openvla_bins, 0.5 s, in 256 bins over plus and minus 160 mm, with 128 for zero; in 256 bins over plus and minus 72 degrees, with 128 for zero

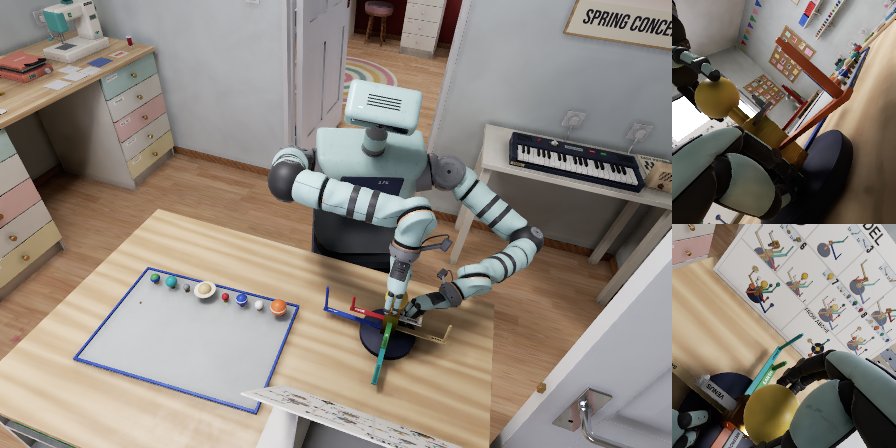R 137 166 925, 2 56 83, -41 76 -51, 58, tips 13 3 105, 20 74 106, 5 74 105. L 177 247 1030, -55 76 35, 71 20 68, 0, tips 13 -40 101, 22 -41 105, 4 -41 103. Base. Camera 888, 7 -74 -67

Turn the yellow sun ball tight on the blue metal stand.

129 129 127 169 62 71 182 128 128 128 128 128 128 128 128 128 128 128 128 128 128 128 0 128 128 128 128 127 128 127 128 128 128 128 128
